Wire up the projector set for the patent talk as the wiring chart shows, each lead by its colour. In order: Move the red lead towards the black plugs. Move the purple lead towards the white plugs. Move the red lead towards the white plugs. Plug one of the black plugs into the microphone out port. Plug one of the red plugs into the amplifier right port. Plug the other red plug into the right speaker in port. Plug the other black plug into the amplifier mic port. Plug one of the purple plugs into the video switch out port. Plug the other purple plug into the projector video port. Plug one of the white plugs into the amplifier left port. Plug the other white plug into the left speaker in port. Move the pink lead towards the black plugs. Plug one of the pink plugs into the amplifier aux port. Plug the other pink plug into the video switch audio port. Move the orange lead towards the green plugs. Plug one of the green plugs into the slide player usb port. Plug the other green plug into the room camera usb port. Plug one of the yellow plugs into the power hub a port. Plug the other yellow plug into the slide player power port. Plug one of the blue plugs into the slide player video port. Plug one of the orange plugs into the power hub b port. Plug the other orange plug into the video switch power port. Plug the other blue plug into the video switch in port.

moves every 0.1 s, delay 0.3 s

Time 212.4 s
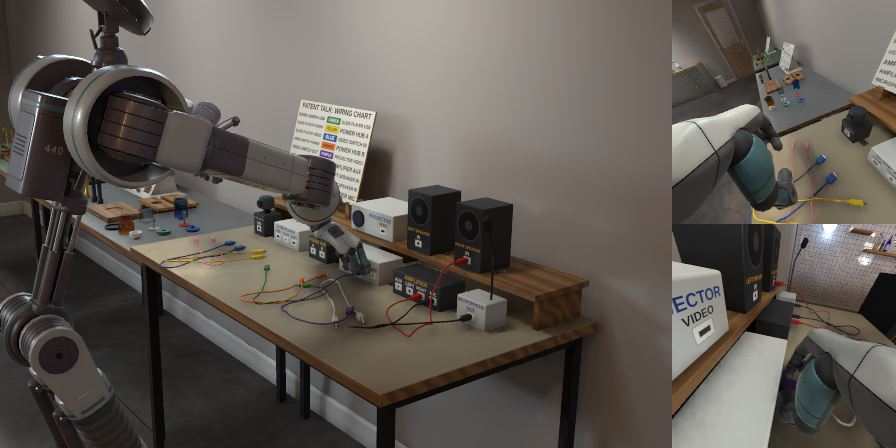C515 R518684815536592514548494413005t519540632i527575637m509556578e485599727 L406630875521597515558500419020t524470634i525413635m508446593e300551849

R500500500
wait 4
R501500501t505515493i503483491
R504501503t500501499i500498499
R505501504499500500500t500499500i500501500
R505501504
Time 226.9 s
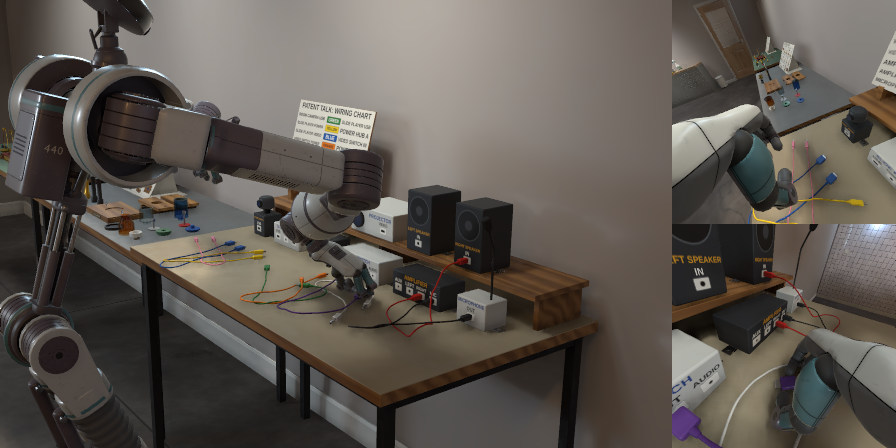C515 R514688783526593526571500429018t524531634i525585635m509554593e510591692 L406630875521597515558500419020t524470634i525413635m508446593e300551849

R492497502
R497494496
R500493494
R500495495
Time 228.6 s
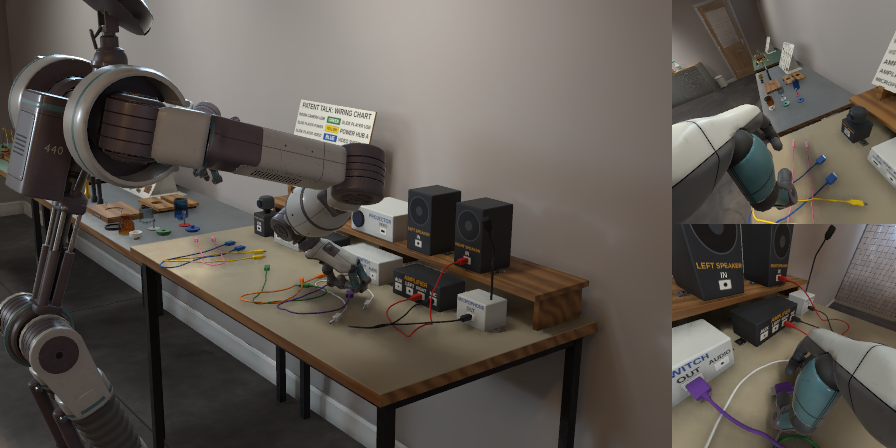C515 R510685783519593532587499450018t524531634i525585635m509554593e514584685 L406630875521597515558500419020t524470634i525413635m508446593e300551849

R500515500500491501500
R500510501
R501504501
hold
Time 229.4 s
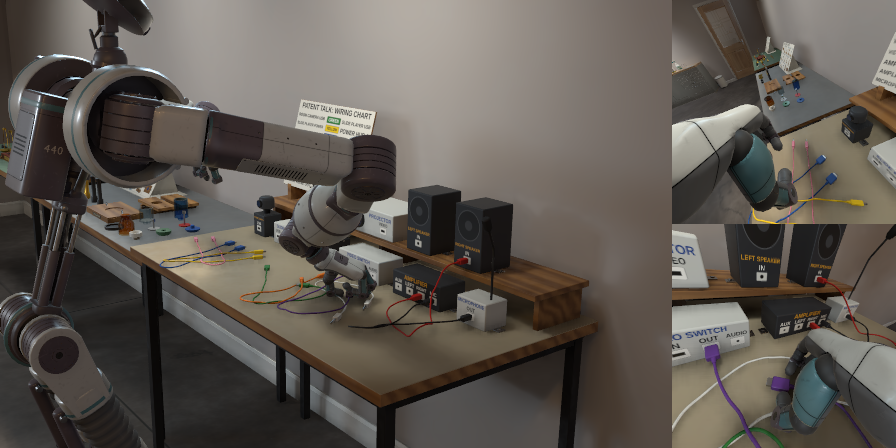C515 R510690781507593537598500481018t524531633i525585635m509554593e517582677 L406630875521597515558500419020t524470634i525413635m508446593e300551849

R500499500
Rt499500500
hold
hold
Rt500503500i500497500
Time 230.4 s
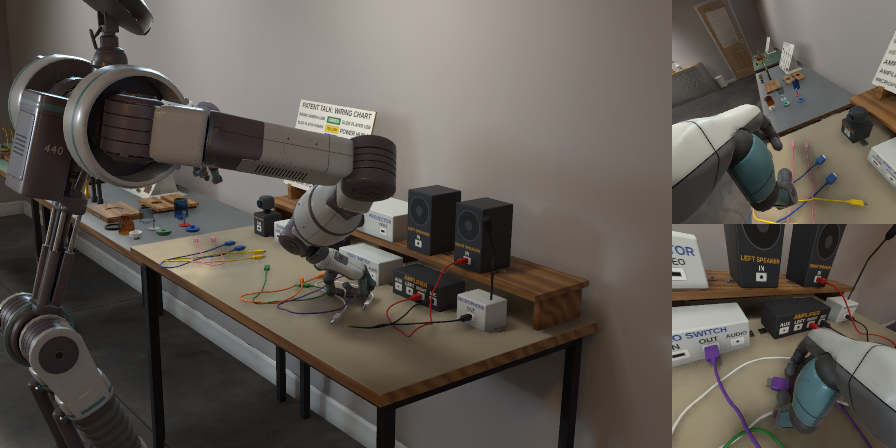C515 R510689781507593536598500481013t524535633i526581635m509554593e517581677 L406630875521597515558500419020t524470634i525413635m508446593e300551849

Rt500502500i500495500
Rt500503500i500495500
Rt500504498i500496498
Rt502515493i503486492m500500497
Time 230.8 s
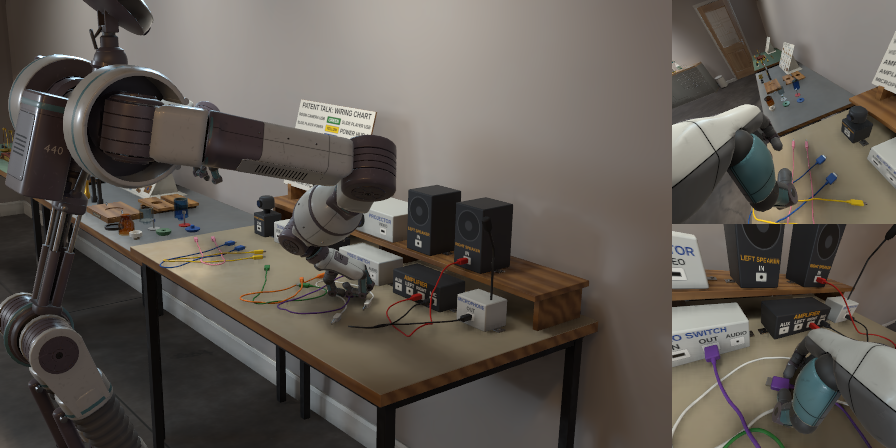C515 R510689781507593536598500481008t524536634i527576635m509554593e517581677 L406630875521597515558500419020t524470634i525413635m508446593e300551849

Rt503525487i505477486m500499496
Rt503528486i505474484
Ri505474484m500500496
Rt503528485m500500496
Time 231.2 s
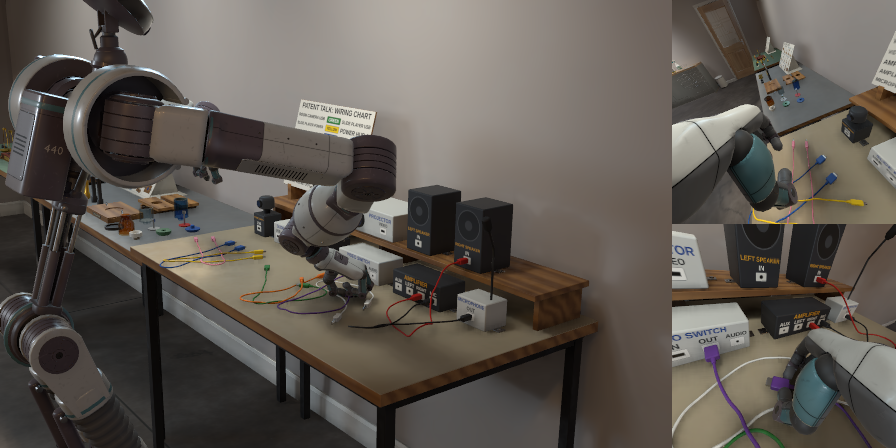C515 R510690781507593536598500481006t525538633i527574635m509554591e517582677 L406630875521597515558500419020t524470634i525413635m508446593e300551849

Ri505473482m500500496
Rm500500496
hold
Rm500500496
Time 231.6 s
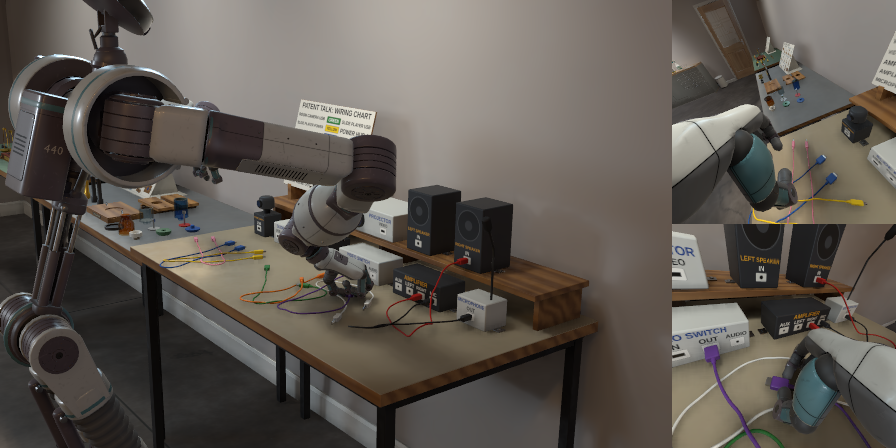C515 R510689781507593536598500481005t525539633i527574636m509554586e517581677 L406630875521597515558500419020t524470634i525413635m508446593e300551849

hold
Rm500501497
R500498500
R500494500
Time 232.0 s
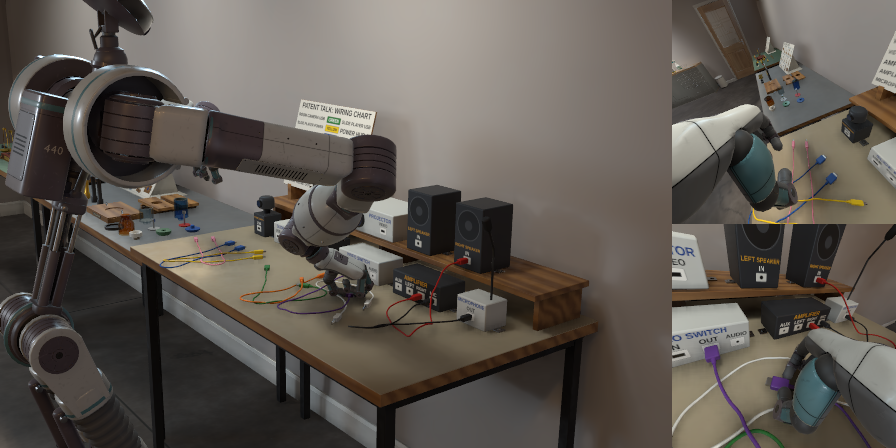C515 R510689781507593536598500481005t525539634i527574636m509554581e517581677 L406630875521597515558500419020t524470634i525413635m508446593e300551849

R500484499m500501499
R500474498
R499464500500503500500e504478498
R497459505500507500500e502478507
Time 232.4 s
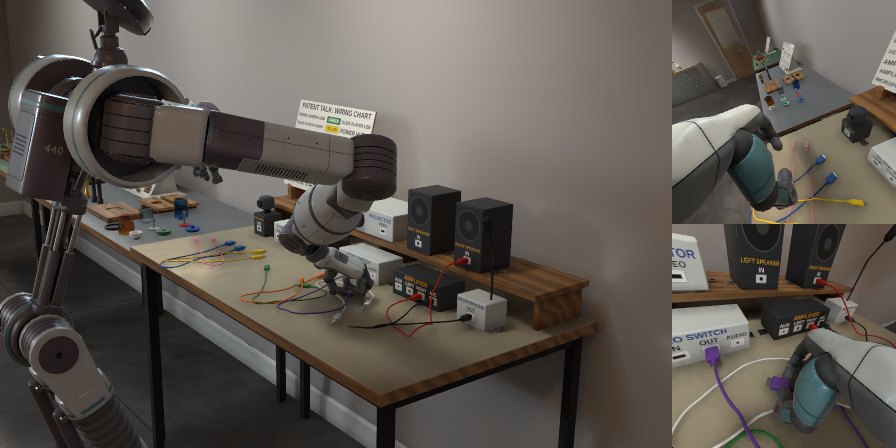C515 R510687781507593536598500481005t525539634i527574636m509555580e518580676 L406630875521597515558500419020t524470634i525413635m508446593e300551849

R494460514500512499500
R491467522499518499500
R490474529499522499500
R490477532499523499500
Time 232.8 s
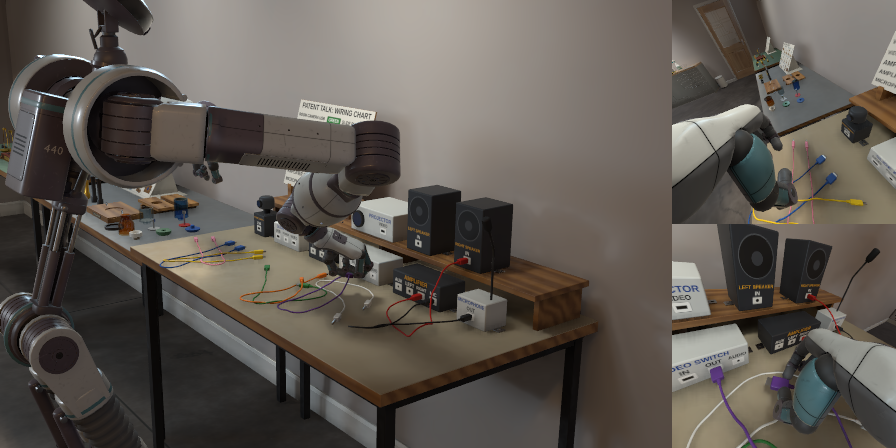C515 R509672782511593536596500472006t525539634i527574636m509556579e518572678 L406630875521597515558500419020t524470634i525413635m508446593e300551849

R490481532499524498500
R491483532498525498500
R492488534498525498500
R494491536498525499500e468501556
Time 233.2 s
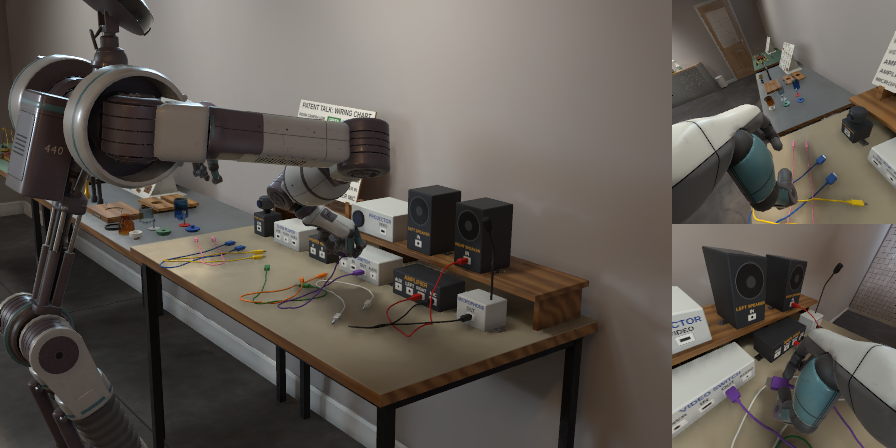C515 R506662794522593531583498444006t525539634i527574636m509556579e512574696 L406630875521597515558500419020t524470634i525413635m508446593e300551849

R500494537499523499500e466496555
R508496539499520498500e465499550
R516501535499515499500e468507539
R521505529500508499500e474516526
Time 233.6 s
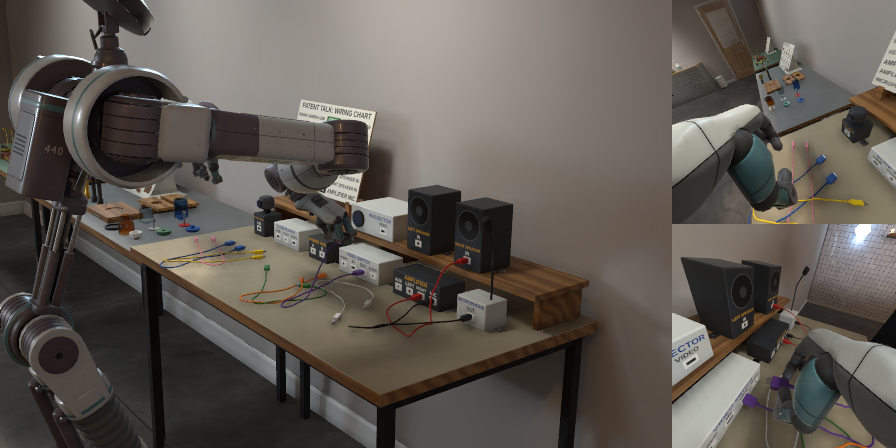C515 R505658807532593519560496420006t525539634i527574636m509556579e500575718 L406630875521597515558500419020t524470634i525413635m508446593e300551849

R523504520501503499500e483517513
R517504512e490516505
R510503506e496512501
Re499510499
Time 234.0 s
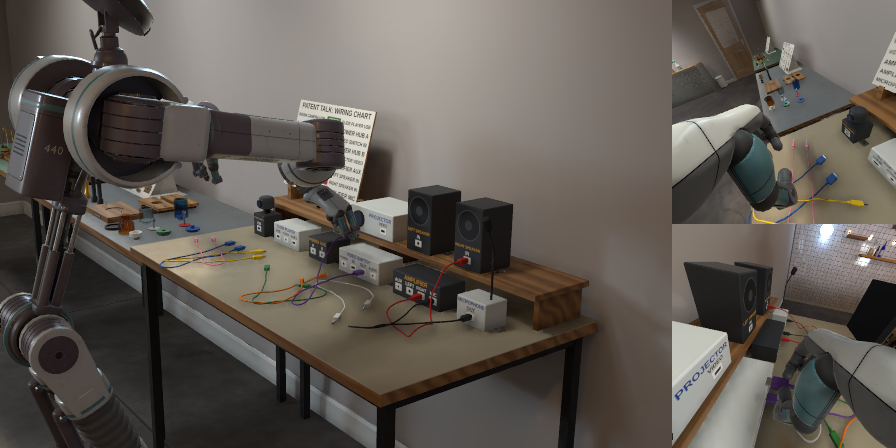C515 R512659819535593513547494412006t525539634i527574636m509556579e489580730 L406630876521597515558500419020t524470634i525413635m508446593e300551849

R502501501
R500501500500500500500
hold
hold
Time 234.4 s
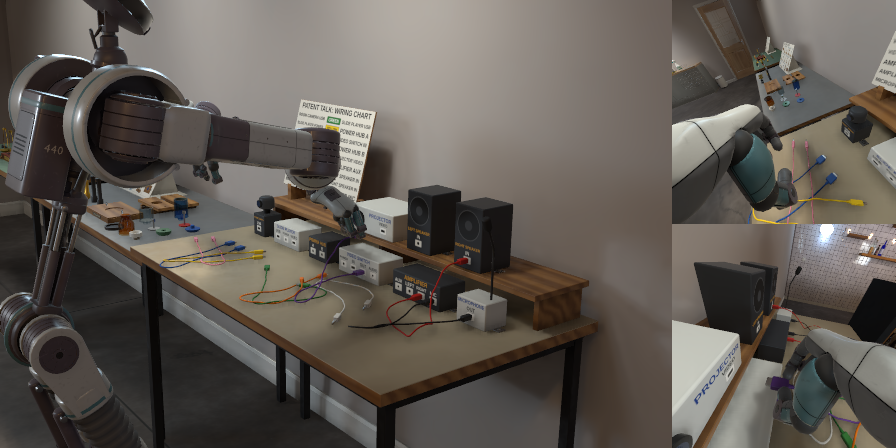C515 R515659821536592514547495412006t525539634i527574636m509556579e488583730 L406630875521597515558500419020t524470634i525413635m508446593e300551849

hold
R502500501
R504500502
R508500505
R511500507499499499500
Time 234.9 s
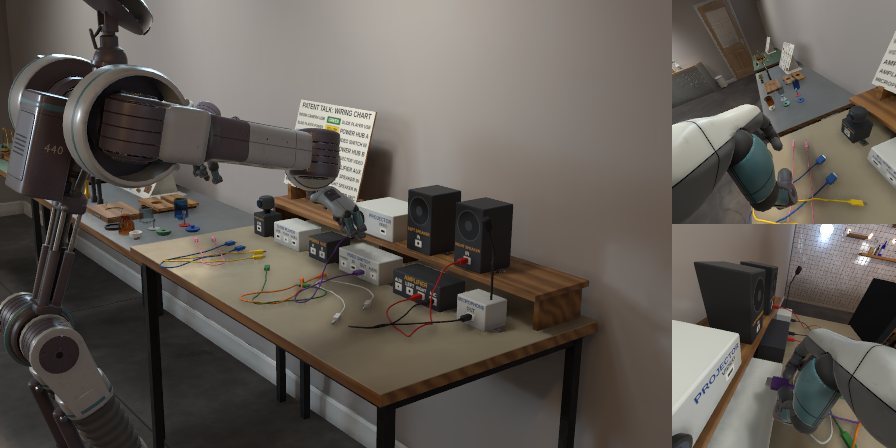C515 R515659821535593513547495412006t525539634i527574636m509556579e488583730 L406630875521597515558500419020t524470634i525413635m508446593e300551849

R515500510
R517500511499499499500
R519499512
R517499512
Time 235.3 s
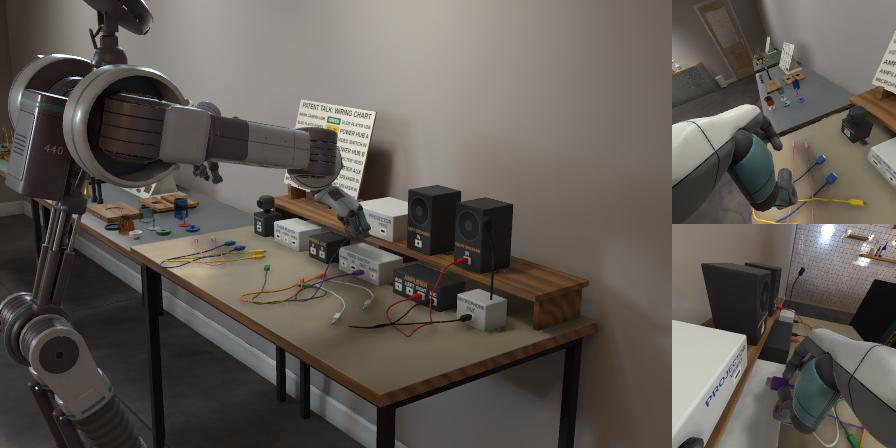C515 R519659824536592513548493412006t525539634i527574636m509556579e485583733 L406630875521597515558500419020t524470634i525413635m508446593e300551849

R516499511
R513500510
R509500507
R505500504
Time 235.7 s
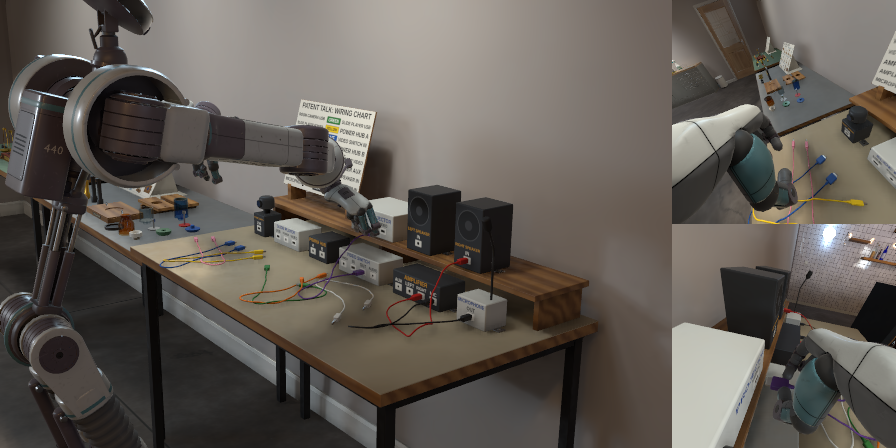C515 R526659828536593512548493413006t525539634i527574636m509556579e480583738 L406630875521597515558500419020t524470634i525413635m508446593e300551849

hold
R502500501
hold
hold
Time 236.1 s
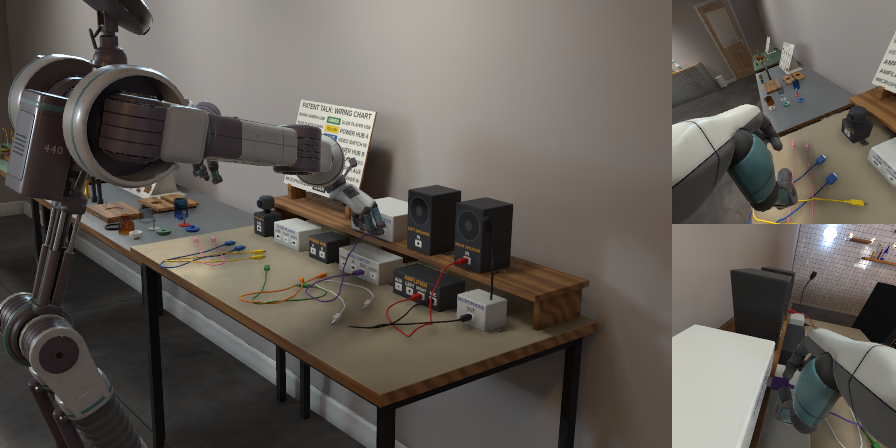C515 R528659830536592512548493413006t524539634i527574636m509556579e477583740 L406630875521597515558500419020t524470634i525413635m508446593e300551849

hold
R502500501
R502500500502500502500
R503501500504500503500
R503501500505500504500
R503501501504500503500
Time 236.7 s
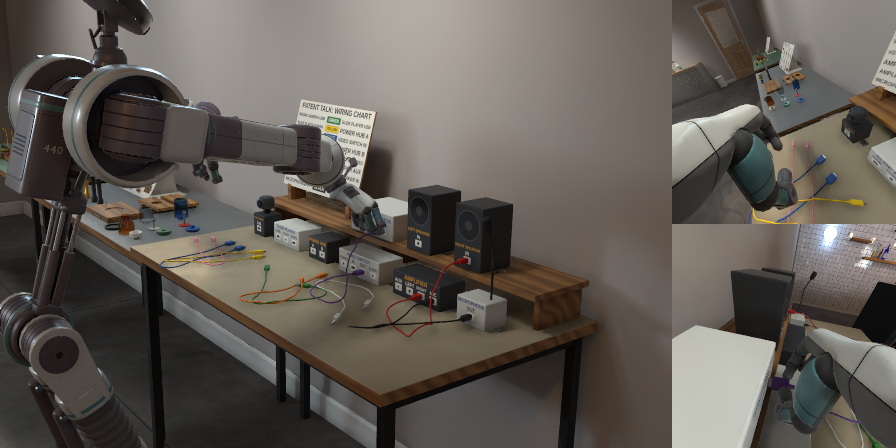C515 R529659830536592513548493413005t524539633i527575636m509556579e478583740 L406630875521597515558500419020t524470634i525413635m508446593e300551849

R502500502501500501500
R502501503497500498500
R501500503493500496500
R501500503492500494500
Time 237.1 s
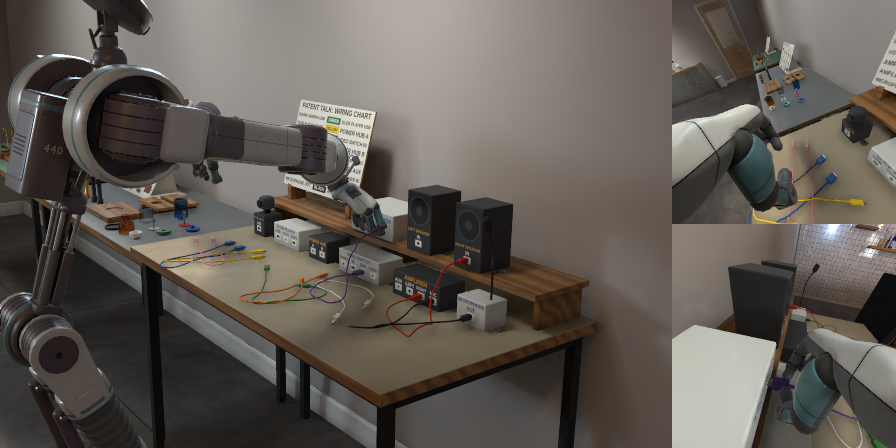C515 R529659830533593518548500412005t523539633i527575636m509556579e481582737 L406630875521597515558500419020t524470634i525413635m508446593e300551849

R501500503492500494500
R502501503494500495500
R502500502498500499500
R503501501502500501500
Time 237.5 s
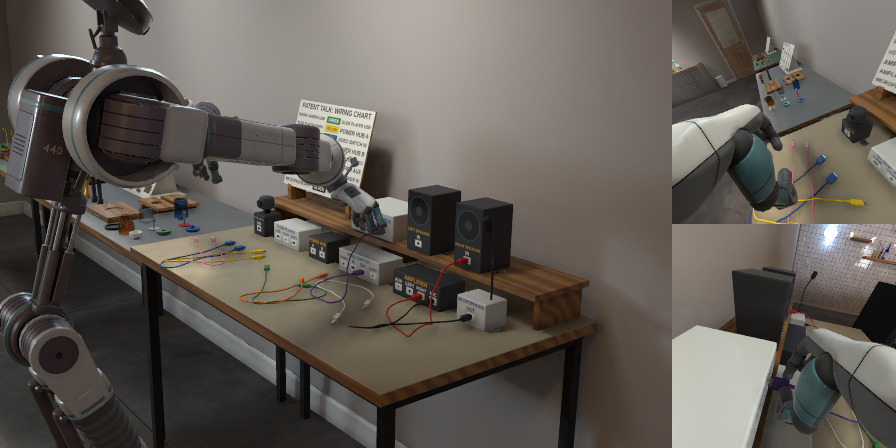C515 R529659831538592510548490413005t523540633i527575636m509556579e473583743 L406630875521597515558500419020t524470634i525413635m508446593e300551849

R503501500504499503500
R503501501504499503500
hold
R502501502501500501500
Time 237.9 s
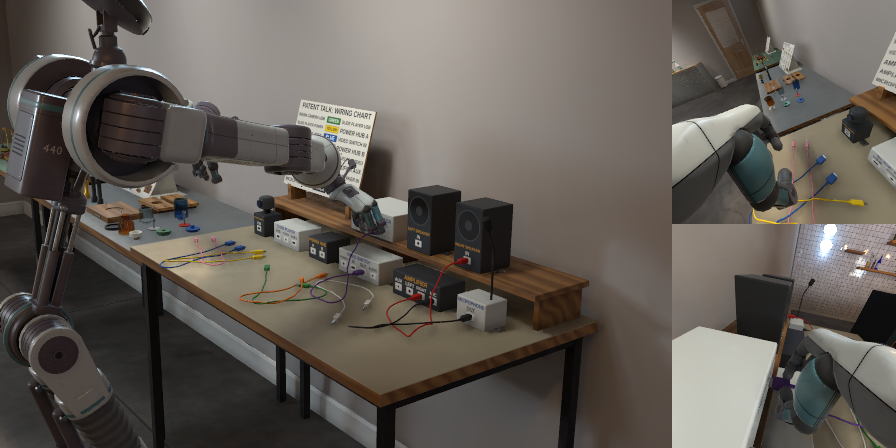C515 R529659831539592509547489413005t522540633i527575637m509556579e474583743 L406630875521597515558500419020t524470634i525413635m508446593e300551849

hold
hold
hold
R503500502501500502500
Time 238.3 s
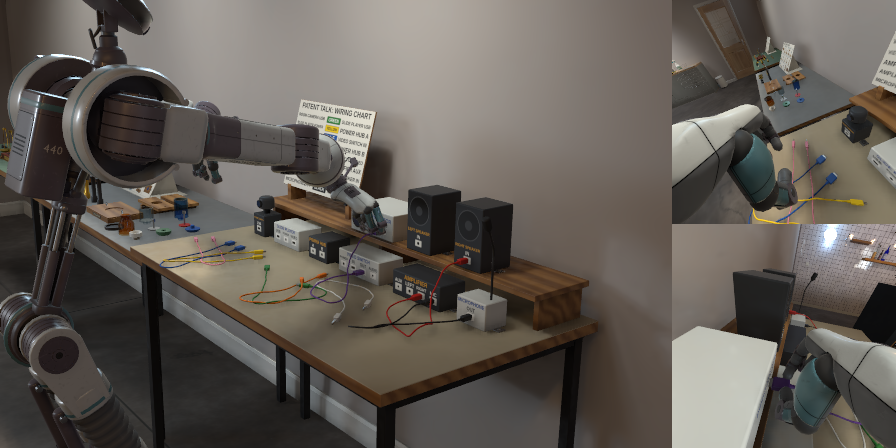C515 R529659831537592512548492413005t522540633i527575637m509556579e476583741 L406630875521597515558500419020t524470634i525413635m508446593e300551849

R504500503503501504500
R506500504504501504500
R507501505
R506502505499500500500
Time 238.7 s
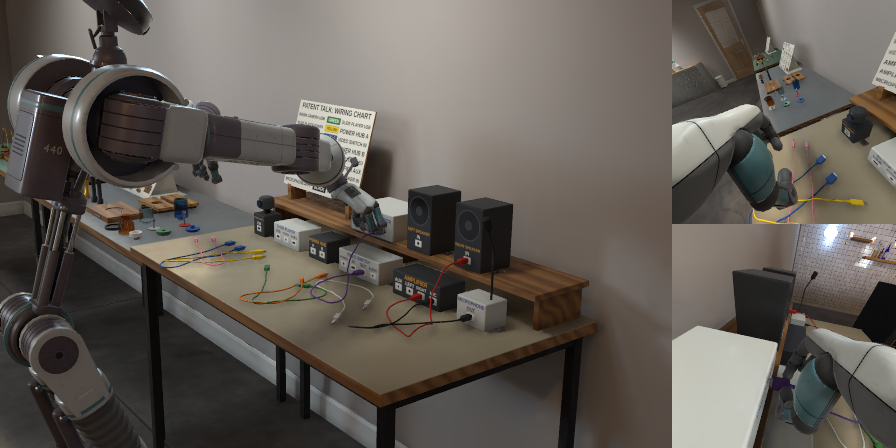C515 R529659831535593514548495412005t522540633i527575637m509556579e477582741 L406630875521597515558500419020t524470634i525413635m508446593e300551849

R506503505495500497500t509526486i506472480
R505503506493500495500
R505501506493500495500
R505500505
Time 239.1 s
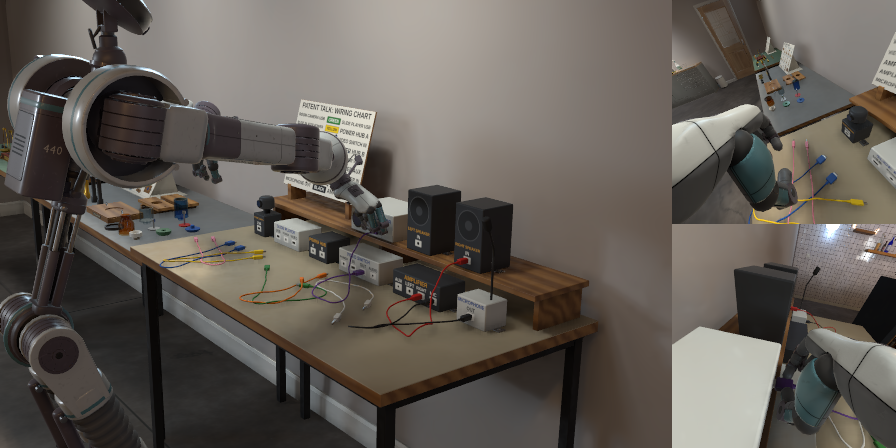C515 R531659832534593513547495412005t520540633i527575637m509556579e474583743 L406630875521597515558500419020t524470634i525413635m508446593e300551849

R506499504499500499500t506526486i506472481
R508499504502499501500
R509499505504499503500
R509500505504500503500
